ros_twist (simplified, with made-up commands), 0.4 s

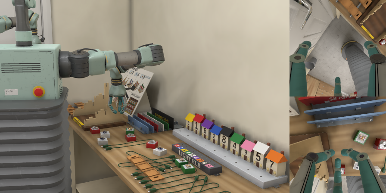R 411 -397 99, 6 -6 -100, -96 27 -8, 20, tips 0 -18 147, 16 9 146, -15 9 146. L 614 69 340, 0 0 -100, 0 -100 0, 142, tips 0 82 147, 71 -41 147, -71 -41 147. Base. Camera -1553 -318 666, 96 -11 -24, -11 -99 1

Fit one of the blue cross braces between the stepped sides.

right_twist: {linear: {x: 0.015, y: -0.181, z: -0.041}, angular: {x: 0.08, y: 0.11, z: 0.17}}
right_gripper: {position: 0.021}
right_thumb: {thumb_x: 0.000, thumb_y: 0.000, thumb_z: 0.000}
right_index: {index_x: 0.000, index_y: 0.000, index_z: 0.000}
right_middle: {middle_x: 0.000, middle_y: 0.000, middle_z: 0.000}
left_twist: {linear: {x: 0.000, y: 0.000, z: 0.000}, angular: {x: 0.00, y: 0.00, z: 0.00}}
left_gripper: {position: 0.142}
left_thumb: {thumb_x: 0.000, thumb_y: 0.000, thumb_z: 0.000}
left_index: {index_x: 0.000, index_y: 0.000, index_z: 0.000}
left_middle: {middle_x: 0.000, middle_y: 0.000, middle_z: 0.000}
cmd_vel: {linear: {x: 0.000, y: 0.000}, angular: {z: 0.000}}
